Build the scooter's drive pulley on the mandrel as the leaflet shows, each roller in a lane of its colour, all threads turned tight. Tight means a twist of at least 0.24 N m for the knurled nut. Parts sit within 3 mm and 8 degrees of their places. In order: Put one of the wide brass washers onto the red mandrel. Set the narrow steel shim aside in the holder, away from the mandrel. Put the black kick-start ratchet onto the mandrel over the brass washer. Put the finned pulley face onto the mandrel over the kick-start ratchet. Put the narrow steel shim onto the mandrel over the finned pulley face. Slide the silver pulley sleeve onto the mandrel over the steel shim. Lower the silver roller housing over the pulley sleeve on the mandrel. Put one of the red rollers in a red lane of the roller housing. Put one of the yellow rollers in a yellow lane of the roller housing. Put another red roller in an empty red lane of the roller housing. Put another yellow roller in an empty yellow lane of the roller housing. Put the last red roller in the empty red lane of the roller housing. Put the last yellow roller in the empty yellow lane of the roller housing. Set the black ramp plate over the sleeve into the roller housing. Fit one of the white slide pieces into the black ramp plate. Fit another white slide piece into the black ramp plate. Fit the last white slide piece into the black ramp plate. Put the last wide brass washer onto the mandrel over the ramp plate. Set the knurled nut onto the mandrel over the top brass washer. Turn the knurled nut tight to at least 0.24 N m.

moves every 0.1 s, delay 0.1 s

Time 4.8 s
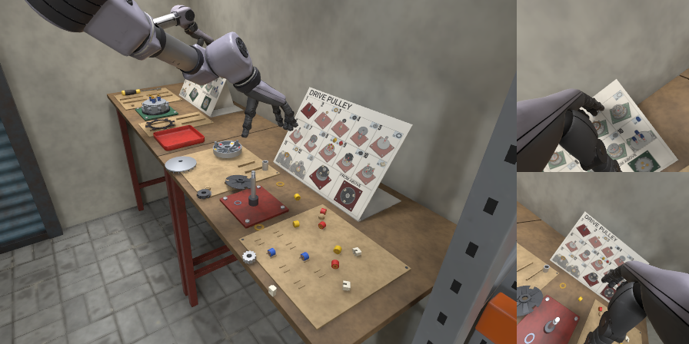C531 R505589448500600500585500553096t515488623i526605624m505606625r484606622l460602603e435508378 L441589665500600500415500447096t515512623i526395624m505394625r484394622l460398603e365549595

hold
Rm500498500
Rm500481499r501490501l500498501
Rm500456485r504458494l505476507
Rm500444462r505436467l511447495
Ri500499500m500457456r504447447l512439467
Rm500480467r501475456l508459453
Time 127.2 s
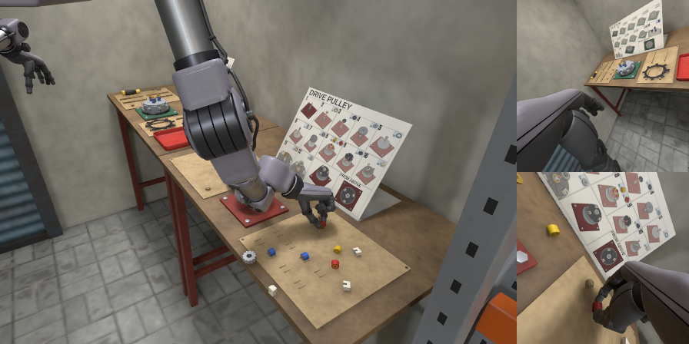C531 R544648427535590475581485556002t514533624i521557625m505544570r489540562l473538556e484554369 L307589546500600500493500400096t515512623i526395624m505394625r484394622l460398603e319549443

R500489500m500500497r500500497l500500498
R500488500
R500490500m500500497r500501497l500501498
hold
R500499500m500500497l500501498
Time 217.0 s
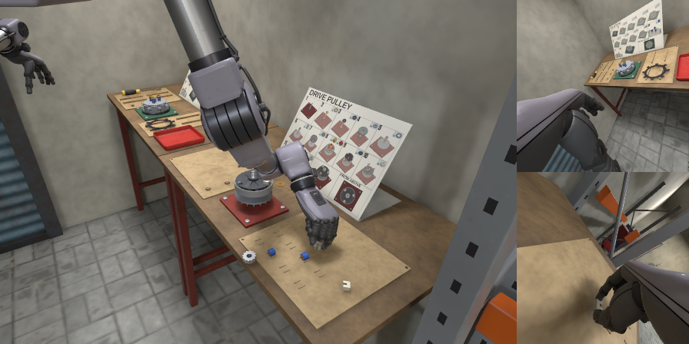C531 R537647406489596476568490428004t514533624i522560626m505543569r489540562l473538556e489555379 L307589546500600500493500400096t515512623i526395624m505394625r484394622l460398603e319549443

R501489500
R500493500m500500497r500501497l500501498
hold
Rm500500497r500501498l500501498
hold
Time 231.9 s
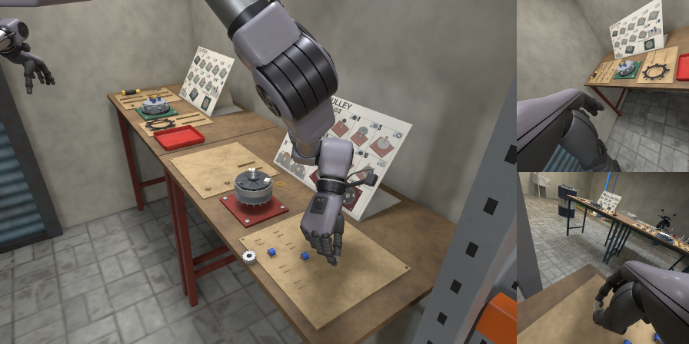C531 R538634384522595480426503433005t514532624i521559625m505545563r488543556l472540551e515533364 L307589546500600500493500400096t515512623i526395624m505394625r484394622l460398603e319549443

R473489525500551496500
R473490523500551496500
R474491523501550495500
R474493523502550494500
R476493523503551494500
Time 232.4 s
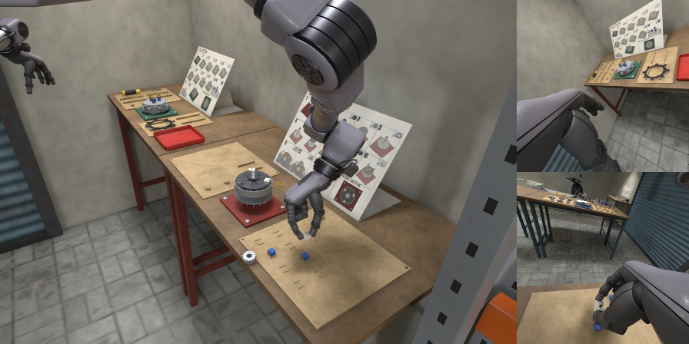C531 R525629395508594467401511506005t514532624i521559625m505545563r488543556l472540551e524523364 L307589546500600500493500400096t515512623i526395624m505394625r484394622l460398603e319549443

R477494522504552494500
R480494521505550494500
R482496518505548494500
R485496516505542495500
R487497514505536497500
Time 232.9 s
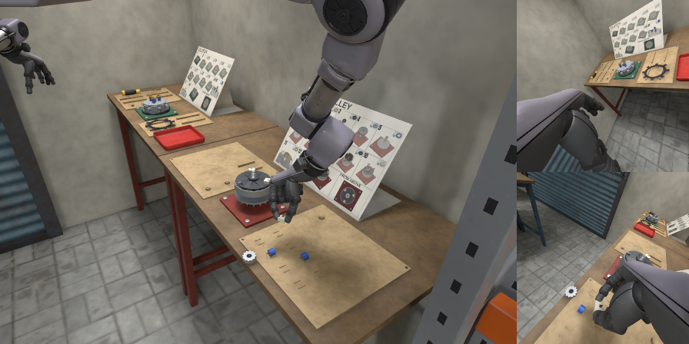C531 R513626407491596473448518583005t514532624i521559625m505545563r488543556l472540551e528507355 L307589546500600500493500400096t515512623i526395624m505394625r484394622l460398603e319549443

R489497513505533497500
R490497512505532497500
R490497511505531497500t504511497
R491498511505532497500
R491499511505534497500
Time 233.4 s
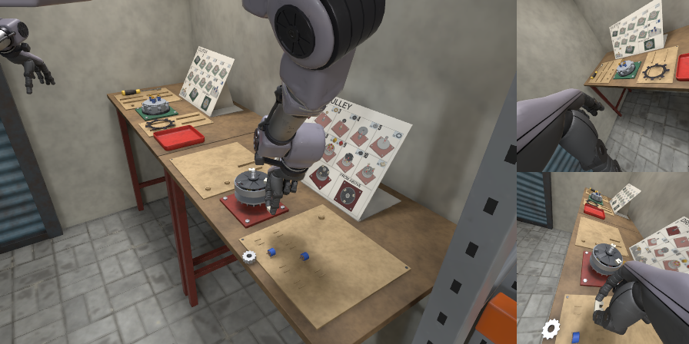C531 R508624414484598487502514599005t515532624i521559625m505545563r488543556l472540551e510516339 L307589546500600500493500400096t515512623i526395624m505394625r484394622l460398603e319549443

R490499511505537497500
R490498513505540497500
R490498514505543497500
R489498517505547497500
R489498517505549497500
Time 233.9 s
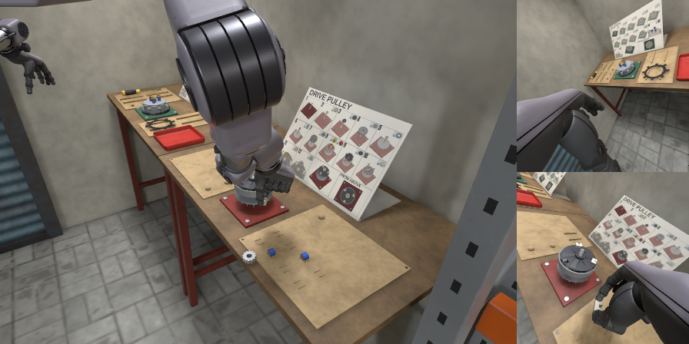C531 R503623421487599505566505575005t515532624i521559625m505545563r488543556l472540551e482531333 L307589546500600500493500400096t515512623i526395624m505394625r484394622l460398603e319549443

R489498517505550498500
R490498516505549498500
R490498517505550498500
R490499517504550499500
R490499517503550500500
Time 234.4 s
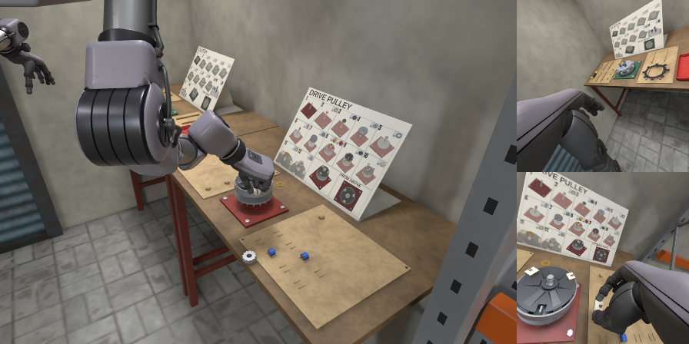C531 R499622430502598520600499496006t515532624i521559625m505545563r488543556l472540551e453549349 L307589546500600500493500400096t515512623i526395624m505394625r484394622l460398603e319549443

R489500518503550500500
R488500520503550500500
R487501523502549501500
R484501528502549501500t501512496
R483504529501541502500
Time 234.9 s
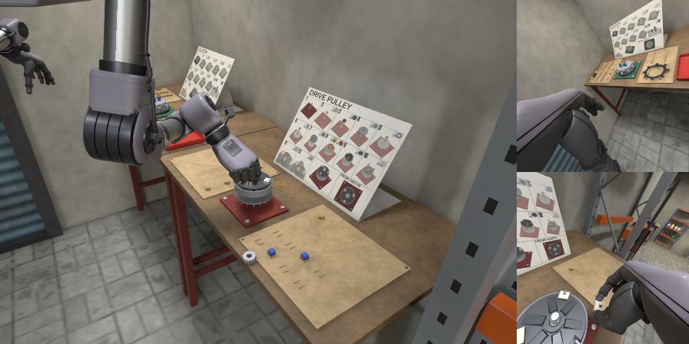C531 R494622438518597518567501426006t515532624i521559625m505545563r488543556l472540551e446559373 L307589546500600500493500400096t515512623i526395624m505394625r484394622l460398603e319549443

R484507524501526502500
R491507514500511501500
R495505505
hold
hold
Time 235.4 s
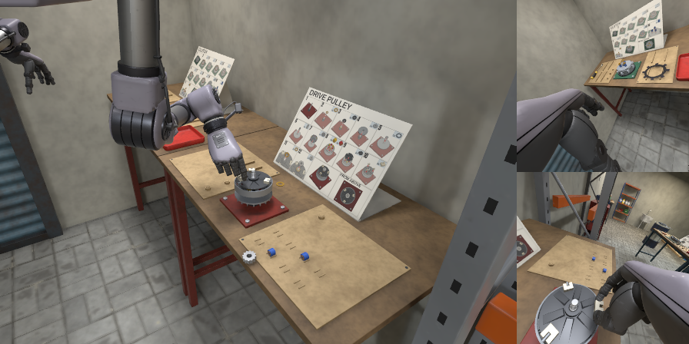C531 R488624448523597511532503405005t514532624i521559625m505545563r488543556l472540551e447562392 L307589546500600500493500400096t515512623i526395624m505394625r484394622l460398603e319549443

R501500500
R501501500t503511497
R501503500501500500500
R501504499
R500505499
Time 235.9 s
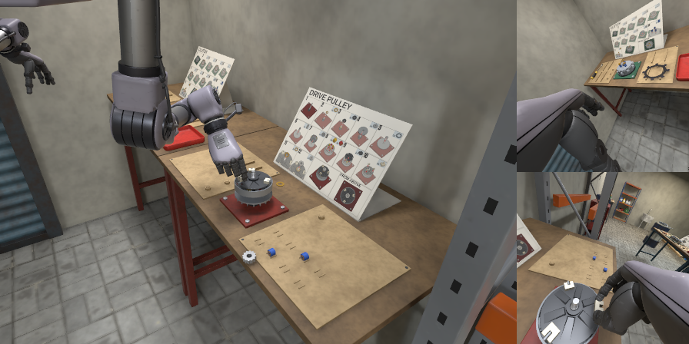C531 R488625448523597512532504405005t514532624i521559625m505545563r488543556l472540551e447562391 L307589546500600500493500400096t515512623i526395624m505394625r484394622l460398603e319549443

R499505500500501500500
R499505500500502500500
R499504500
hold
hold
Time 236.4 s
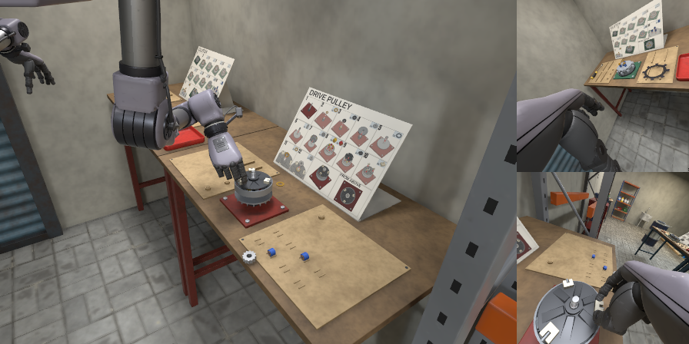C531 R488627448523597511530504405005t514532624i521559625m505545563r488543556l472540551e447562392 L307589546500600500493500400096t515512623i526395624m505394625r484394622l460398603e319549443

hold
R499500500501501501500
hold
hold
R499501500
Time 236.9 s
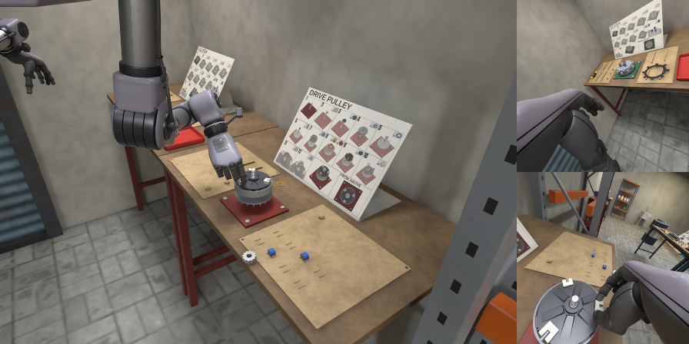C531 R488627448522597512529505405005t514532624i521559625m505545563r488543556l472540551e447562392 L307589546500600500493500400096t515512623i526395624m505394625r484394622l460398603e319549443

hold
R500502500t503508498i499491497
Rt501503499i500497499
Rt500499500i500501500
hold
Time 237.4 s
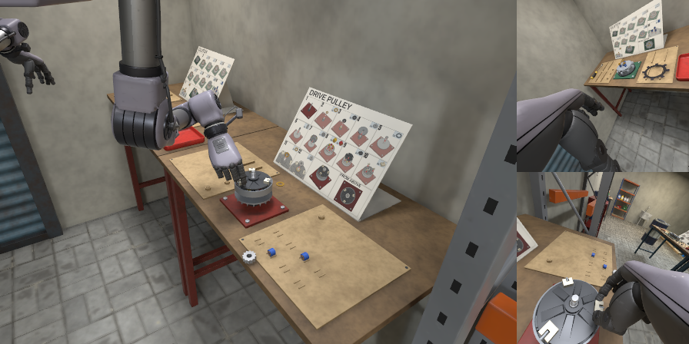C531 R487628448522597512529505405007t514531624i522560626m505545563r488543556l472540551e447562392 L307589546500600500493500400096t515512623i526395624m505394625r484394622l460398603e319549443

Rt500499500i500501500
Ri500501500
Rt500498500i500502500
Rt500498500i500503500
hold
Rt500501500
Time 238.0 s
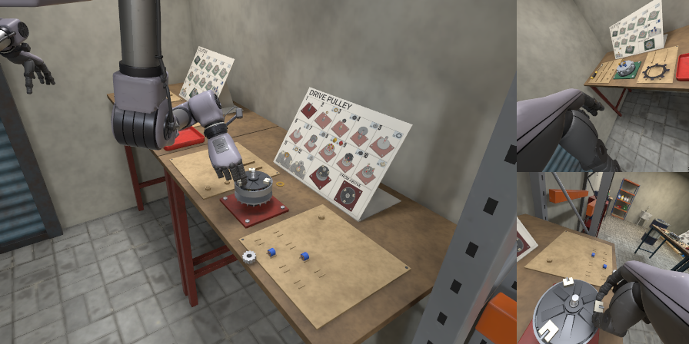C531 R487628448522597512529505405011t514528624i522563626m505545563r488543556l472540551e447562392 L307589546500600500493500400096t515512623i526395624m505394625r484394622l460398603e319549443

Rt500501500
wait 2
R500495500
R500491500
R500493500i500501500m500499504r500499503l500499503
Rm500500506r500499505l501498505
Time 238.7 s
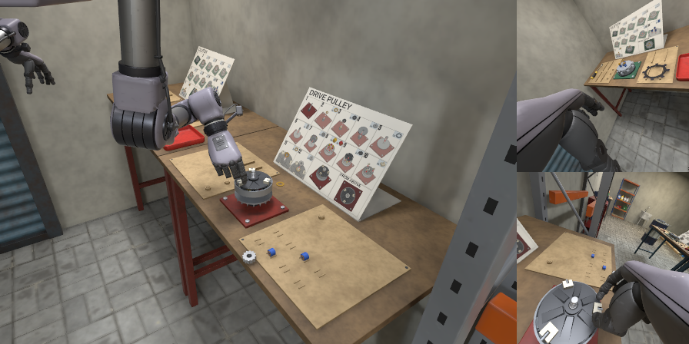C531 R487625448522597512529505405010t514529624i522564626m505545563r488543556l472540551e447562392 L307589546500600500493500400096t515512623i526395624m505394625r484394622l460398603e319549443

Rt501499500m500500506r500499505l501498506
Rm500500506r500499506l500499505
Rm500500505r500499505l500500504
Rt500496501i501506501l500500502
R500499500t500484503i502519503m500500502
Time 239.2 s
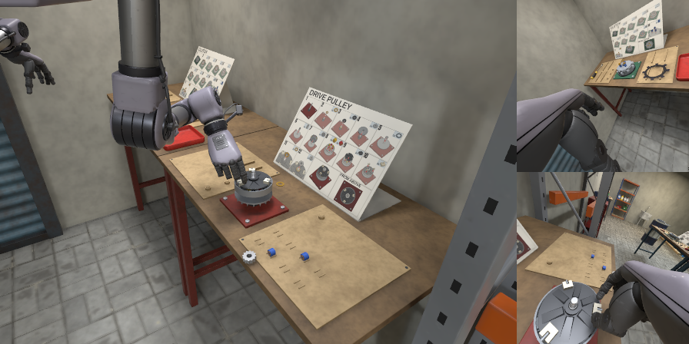C531 R487625448522597512529505405011t515528624i522565626m505544572r489540564l473538558e447562391 L307589546500600500493500400096t515512623i526395624m505394625r484394622l460398603e319549443

Rt500472502i503528502r500500501
Rt500468499i503533498l500500501
Rt500474496i502523496m500500501r500500501
hold
hold
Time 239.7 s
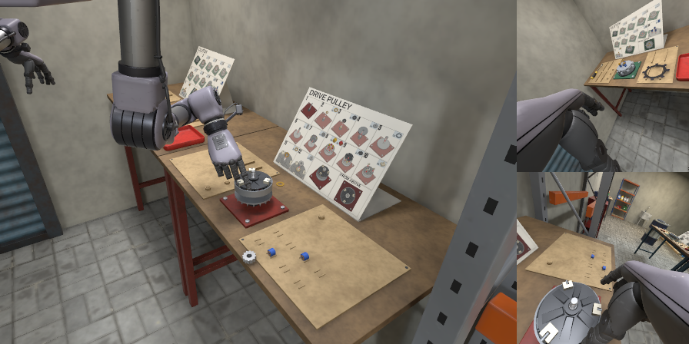C531 R487625448522597512529505405068t515491624i526604625m505544574r489540566l473538560e447562391 L307589546500600500493500400096t515512623i526395624m505394625r484394622l460398603e319549443

Rt500497499
hold
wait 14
R503495504500498500500t500508502i500497501
R507489508500493501500t500512502i499493501
R514486517499481502500t500514501i499490501
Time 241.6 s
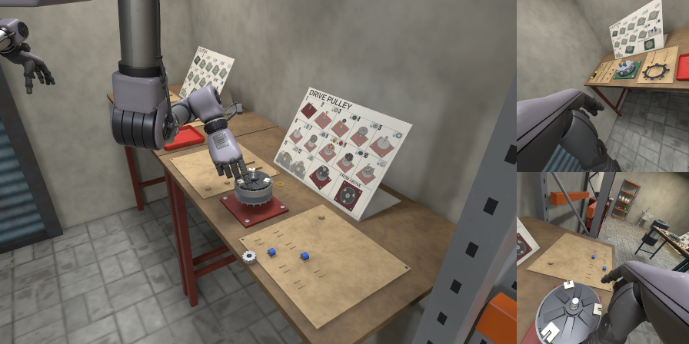C531 R489623449521597513533505406064t515494624i525601626m505544574r489540566l473538560e448562392 L307589546500600500493500400096t515512623i526395624m505394625r484394622l460398603e319549443

R520486522498468502500t500512497i499490500
R523490525497458502500t500510493i499490497
R523494524497454502500t500509488i499490492
R522498524497451502500t500509486i499490488
R522501524497452501500t500510490i499491486
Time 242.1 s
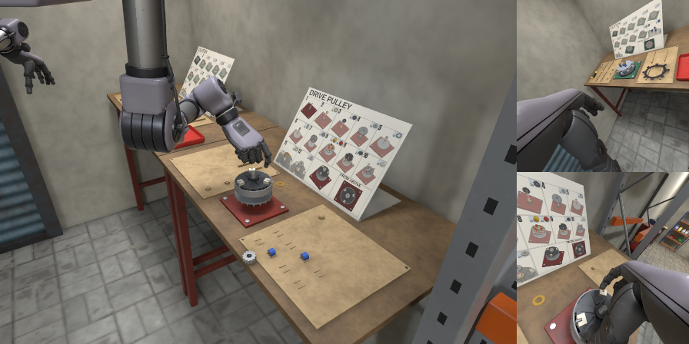C531 R499619461505598517586504450037t515512613i524583619m505544574r489540566l473538560e454562387 L307589546500600500493500400096t515512623i526395624m505394625r484394622l460398603e319549443

R521504524496452500500t500504495i499491491
R521505524496452499500t500504499i500496496
R520507524496451499500t500503500i499496499
R520509524497452499500i500499499
R519511524498452498500t501505499i500496499m500500498r500500499l500500498
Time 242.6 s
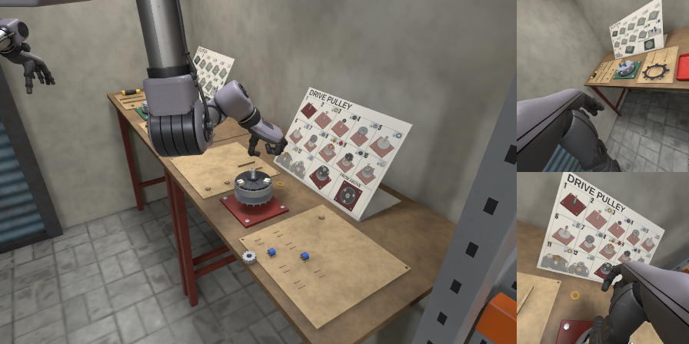C531 R509622473494600508595503532025t515519609i523574610m505544574r489540566l473538560e470561382 L307589546500600500493500400096t515512623i526395624m505394625r484394622l460398603e319549443

R518513522498452497500t500500499i500499500m500499500r500499500l500499500
R517516520498452497500t500502499i500497499m500500499l500500499
R515519520499454497500t500499500i500500501m500500501r500500501l500500501
R514522518500457497500
R511527514500462497500i500501501
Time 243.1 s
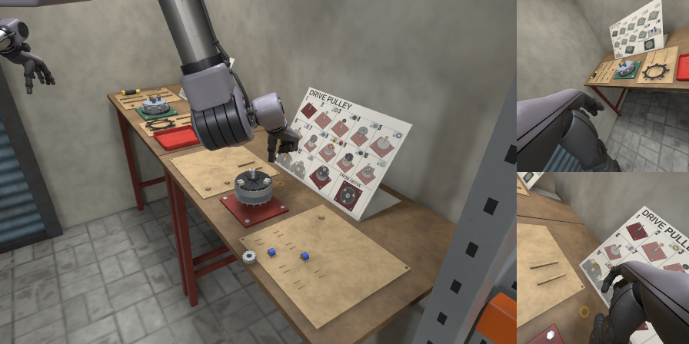C531 R517629483496600500547501588022t516521608i523572609m505544574r489540566l473538559e484558385 L307589546500600500493500400096t515512623i526395624m505394625r484394622l460398603e319549443

R508535509501473497500
R505542506501484499500
R501536502
R500524501500498500500
R500512499
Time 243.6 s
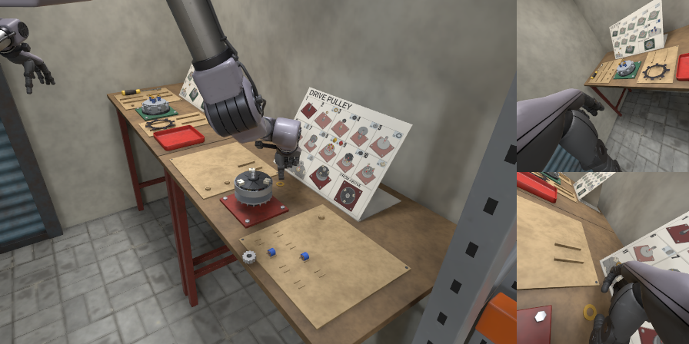C531 R520647486499600500514500599023t516521608i523572610m505544574r489540566l473538559e488558400 L307589546500600500493500400096t515512623i526395624m505394625r484394622l460398603e319549443

hold
R500500500
hold
R500501500
R500506501500500499500
R501512501
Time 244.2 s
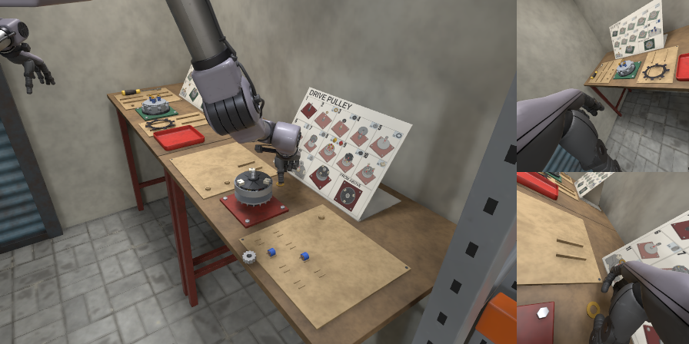C531 R520650486500600500514500599023t516521608i523572610m505544574r489540566l473538559e487558401 L307589546500600500493500400096t515512623i526395624m505394625r484394622l460398603e319549443

R500514501500501499500
R501514500
R500511500
R500508500
hold
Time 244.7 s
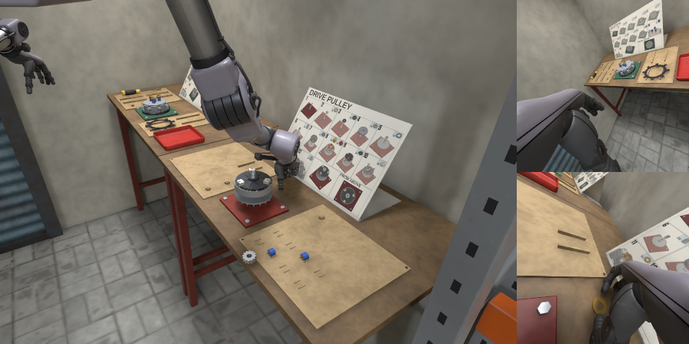C531 R521656486500600500515500599023t516521608i523572610m505544574r489540566l473538559e485558407 L307589546500600500493500400096t515512623i526395624m505394625r484394622l460398603e319549443

hold
R500501499t500502500i500498500
Rt500505500i500495500
hold
Ri500495500
Ri500495500
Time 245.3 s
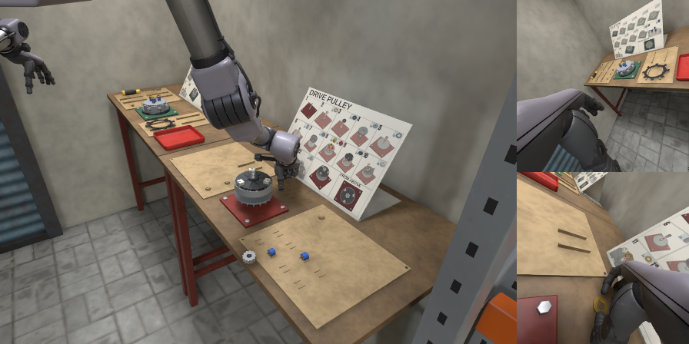C531 R521656486501600500515500599016t516525608i523567609m505544574r489540566l473538559e485558407 L307589546500600500493500400096t515512623i526395624m505394625r484394622l460398603e319549443

hold
Rt500501500i500496500
Rt500503500i500496500
Ri500496500
Rt500501499i500499499m500500499r500500499
Rt500503499i500497498m500500497r500500497l500500497
hold
Rt500505499i499495498m500500497r500500497
